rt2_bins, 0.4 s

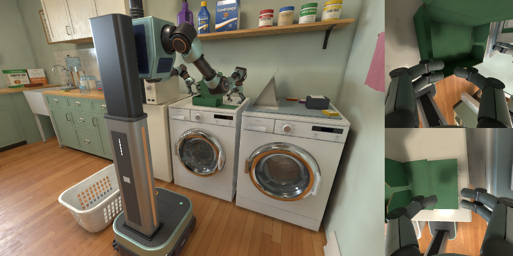R 648 -333 895, 25 18 -95, -7 -98 -20, 39, tips 0 -29 130, 12 28 131, -12 28 130. L 653 -12 947, 4 -59 -80, -11 -80 59, 16, tips 0 17 130, 12 -16 130, -12 -16 131. Base. Camera -686 -680 1195, 82 45 -35, 47 -88 -3

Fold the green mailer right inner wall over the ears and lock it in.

0 137 128 123 128 127 136 175 128 128 128 128 128 128 128 128 128 128 126 121 128 128 128 221 128 128 128 128 128 128 128 128 128 128 128 128
